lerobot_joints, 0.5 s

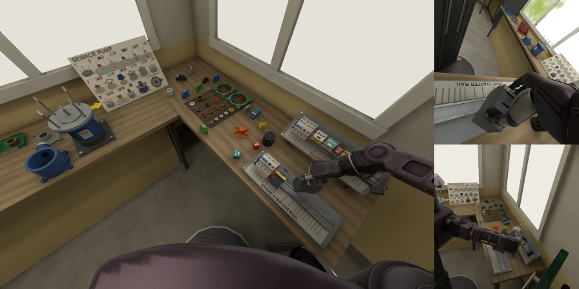R joints 71 81 -101 98 126 -54 -95, 352 -318 129, 1 1 -100, 1 100 1, 32, tips 13 9 105, 13 68 106, 5 38 52, -8 36 47, -18 35 43. Torso joints 717. Base. Camera 122 2 667, 56 5 -83, 8 -100 0
{"j1.pos": 70.9, "j2.pos": 81.4, "j3.pos": -101.3, "j4.pos": 98.5, "j5.pos": 126.3, "j6.pos": -54.4, "j7.pos": -94.7, "grip.pos": 39, "thumb_x.pos": 12.6, "thumb_y.pos": 9.1, "thumb_z.pos": 104.6, "index_x.pos": 12.9, "index_y.pos": 68.4, "index_z.pos": 105.5, "middle_x.pos": 5.3, "middle_y.pos": 38.1, "middle_z.pos": 52.4, "ring_x.pos": -8.2, "ring_y.pos": 35.9, "ring_z.pos": 47.0, "little_x.pos": -18.4, "little_y.pos": 34.8, "little_z.pos": 42.7, "t1.pos": 717.3, "forward.pos": 0.0, "left.pos": 0.0, "turn_left.pos": 0.0}

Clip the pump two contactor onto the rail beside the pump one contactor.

{"j1.pos": 73.6, "j2.pos": 73.1, "j3.pos": -103.9, "j4.pos": 93.7, "j5.pos": 124.4, "j6.pos": -65.5, "j7.pos": -107.8, "grip.pos": 20, "thumb_x.pos": 13.7, "thumb_y.pos": 25.2, "thumb_z.pos": 102.5, "index_x.pos": 14.1, "index_y.pos": 52.4, "index_z.pos": 103.5, "middle_x.pos": 5.3, "middle_y.pos": 38.1, "middle_z.pos": 52.3, "ring_x.pos": -8.3, "ring_y.pos": 35.1, "ring_z.pos": 47.5, "little_x.pos": -18.1, "little_y.pos": 34.9, "little_z.pos": 42.6, "t1.pos": 717.6, "forward.pos": 0.3, "left.pos": 0.1, "turn_left.pos": 0.0}
